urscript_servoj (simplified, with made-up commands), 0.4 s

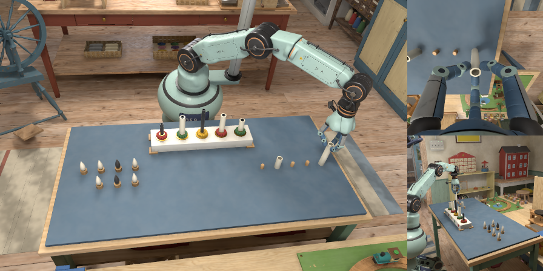R joints -43 44 50 -8 78 -15, 466 435 121, 0 0 -100, 51 86 0, 20, tips 0 -17 147, 16 9 147, -16 9 147. Torso joints 162. Base. Camera 1191 -202 913, -71 16 -69, 16 99 6
servoj([-0.7533, 0.7685, 0.8659, -0.1329, 1.3637, -0.2670])
rq_move(218)
set_thumb([0.000, -0.017, 0.147])
set_index([0.016, 0.009, 0.147])
set_middle([-0.016, 0.009, 0.147])
set_torso([0.162])
set_base([0.000, 0.000, 0.0000])

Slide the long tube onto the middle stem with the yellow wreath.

servoj([-0.7531, 0.7692, 0.8691, -0.1330, 1.3587, -0.2668])
rq_move(251)
set_thumb([0.000, -0.009, 0.143])
set_index([0.006, 0.004, 0.142])
set_middle([-0.005, 0.004, 0.142])
